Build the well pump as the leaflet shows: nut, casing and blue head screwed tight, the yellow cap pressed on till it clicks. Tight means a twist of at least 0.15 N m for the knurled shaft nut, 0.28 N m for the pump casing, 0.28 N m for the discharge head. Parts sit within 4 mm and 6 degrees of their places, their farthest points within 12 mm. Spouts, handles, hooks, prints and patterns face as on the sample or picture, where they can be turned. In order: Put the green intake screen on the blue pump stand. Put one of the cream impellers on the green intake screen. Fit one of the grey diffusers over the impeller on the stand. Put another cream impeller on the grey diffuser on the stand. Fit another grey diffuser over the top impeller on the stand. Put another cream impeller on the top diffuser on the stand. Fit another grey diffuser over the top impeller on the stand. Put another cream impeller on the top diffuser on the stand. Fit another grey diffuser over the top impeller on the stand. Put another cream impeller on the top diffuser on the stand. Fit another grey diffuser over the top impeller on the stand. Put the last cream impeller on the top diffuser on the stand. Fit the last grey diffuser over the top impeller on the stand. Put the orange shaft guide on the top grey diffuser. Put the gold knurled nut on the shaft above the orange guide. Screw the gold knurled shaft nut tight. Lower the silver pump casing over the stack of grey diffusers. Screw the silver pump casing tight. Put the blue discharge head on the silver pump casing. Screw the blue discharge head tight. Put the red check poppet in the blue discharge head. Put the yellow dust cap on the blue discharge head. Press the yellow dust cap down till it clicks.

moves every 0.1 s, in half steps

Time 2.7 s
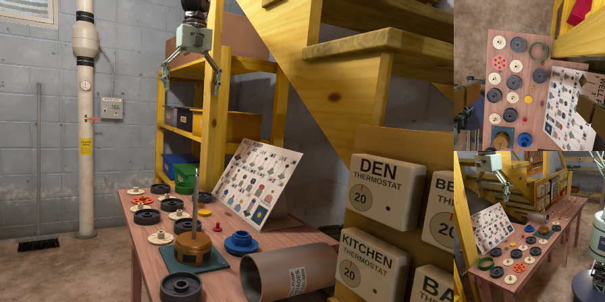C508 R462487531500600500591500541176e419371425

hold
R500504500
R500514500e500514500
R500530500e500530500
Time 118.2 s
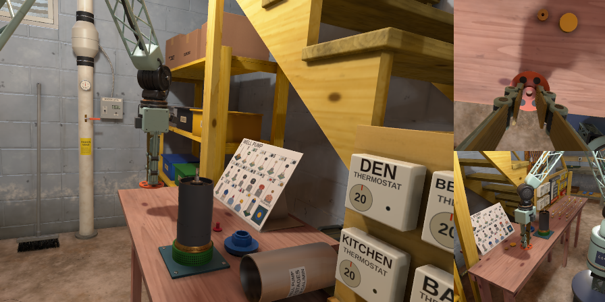C508 R437561492500600502540502409025e409394413

R554448414
R554448414
R554446414
R554448414
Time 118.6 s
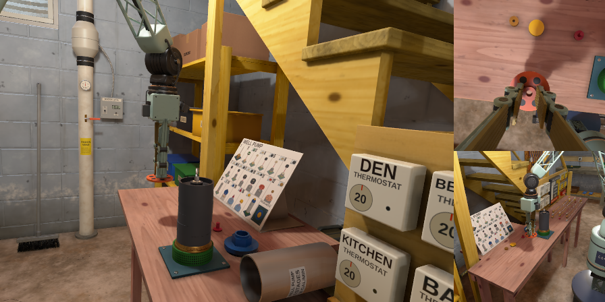C508 R448549474499600502541502409025e411386396

R554448414
R552448415
R552446415
R554446414
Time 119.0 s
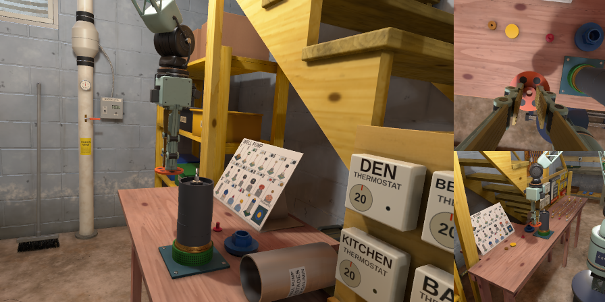C508 R459538456499600502541502409025e410380379

R555448416
R554448414
R552448415
R554448414
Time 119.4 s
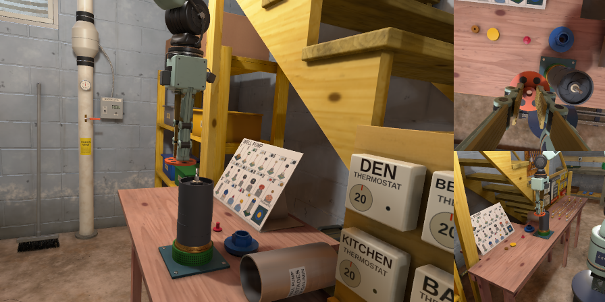C508 R470527439499600503541503409025e408376365

R554454414
R556468413
R553486417
R540508440
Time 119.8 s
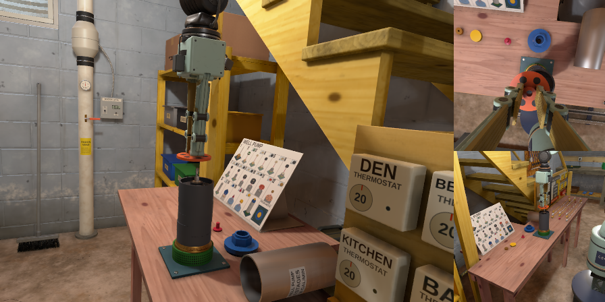C508 R481522421499600503541503409025e406374355

R522522465
R509520486
hold
hold
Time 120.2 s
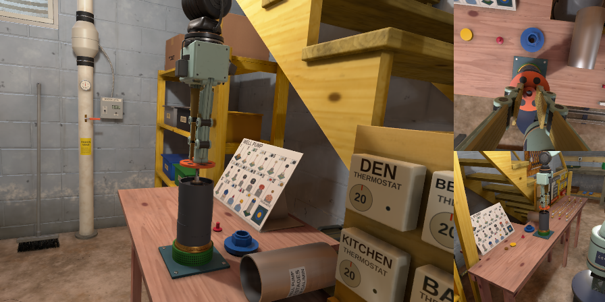C508 R482525418500600500540500409025e407374355

hold
R501512502
R501526502
R500536500
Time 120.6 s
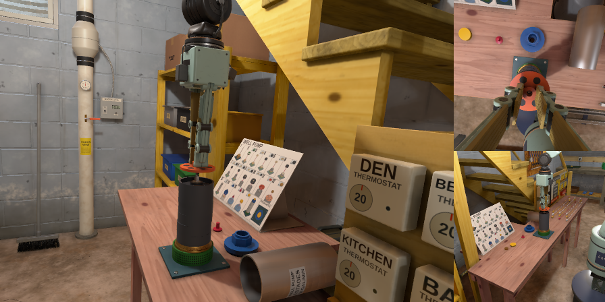C508 R483528419500600500540500409025e409374356

R500536500
R500532500
R500526500500500500513
R499516498
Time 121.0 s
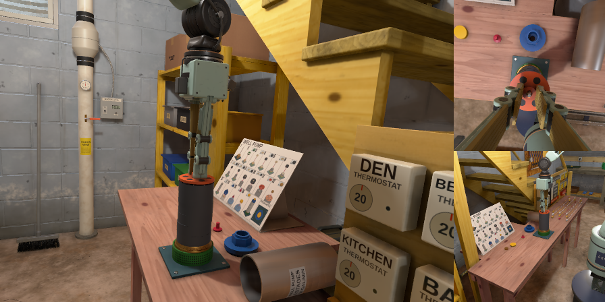C508 R482535418500600500540500409028e412376359

R500508500
hold
hold
hold
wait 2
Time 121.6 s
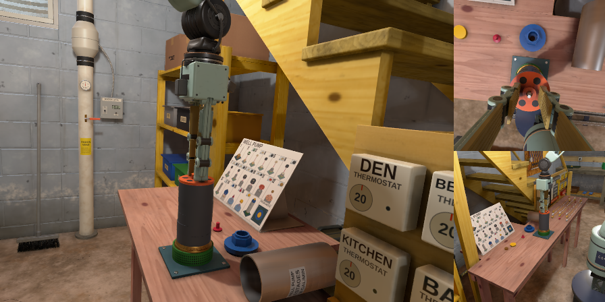C508 R482535419500600500540500409039e413376360

R509478504
R521460514500498500500
R540470540500490500500
R550498568500480500500
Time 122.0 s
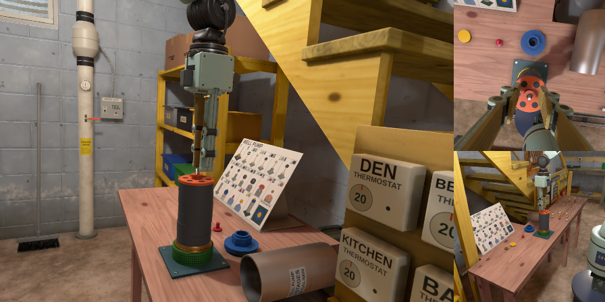C508 R486529422500600500543500410039e413376360

R533528591498466501500
R502542597500456500500
R486550601502450499500
R481550601504450498500
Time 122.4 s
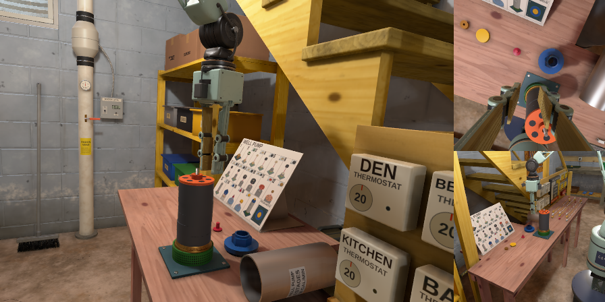C508 R489537441499600498567499426039e423382376

R482552602504450498500
R481552601504450500500
R481552601504450500500
R481552601504450500500
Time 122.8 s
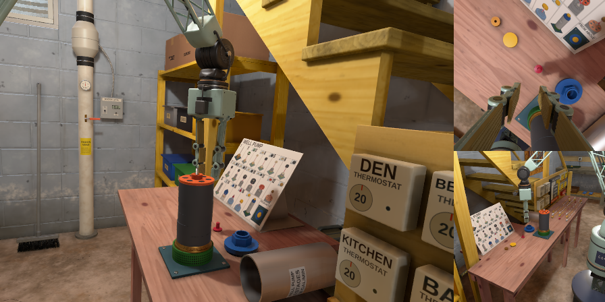C508 R486547462500600498589499454039e428389392

R480552602504450500500
R481552601505450502500
R481550601505450502500
R482552602504452500500
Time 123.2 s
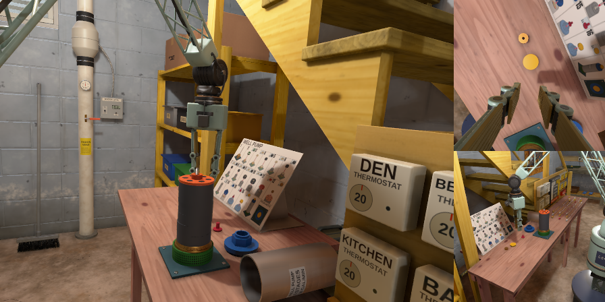C508 R482558483500600498599500488039e432398409

R482552602504454500500
R487552602504460500500
R489550599504476500500
R491546593
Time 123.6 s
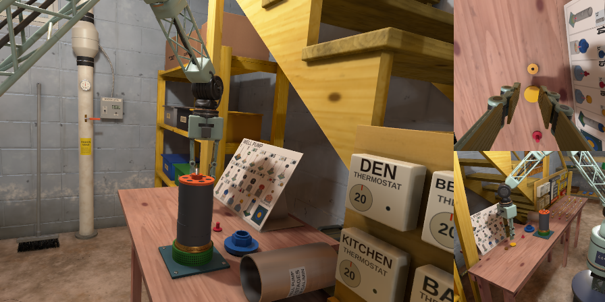C508 R479568504500600497599501515039e434410426

R495536571
R499524548
R499512523
hold
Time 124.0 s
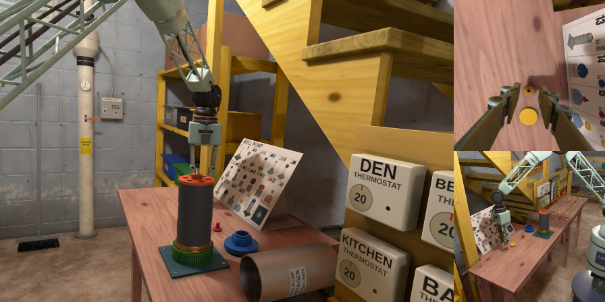C508 R478573515500600498599500516039e434416434

R500500500504500500500
hold
R501502497
R501516493
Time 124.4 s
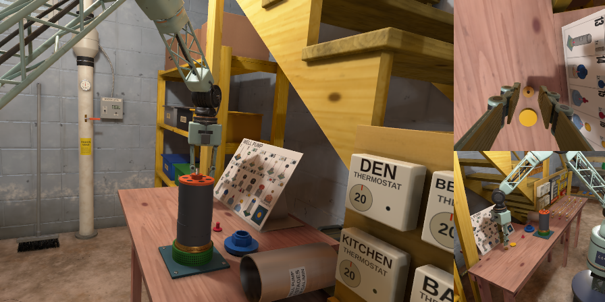C508 R478574515500600500599500516039e434416433

R502530487
R502544483
R504550482
R502548487
